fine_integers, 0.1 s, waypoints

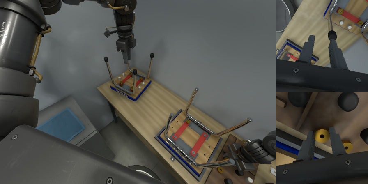R 386 -412 44, 0 0 -100, -96 -29 0, 29. L 601 249 410, 0 -1 -100, 100 -2 0, 29. Base. Camera 124 24 753, 61 21 -76, 32 -95 0
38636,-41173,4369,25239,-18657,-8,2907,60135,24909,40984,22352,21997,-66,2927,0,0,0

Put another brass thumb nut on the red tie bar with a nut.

38913,-39053,6518,25172,-18669,65,2318,60083,25015,40999,22344,21991,112,2927,-1,0,1
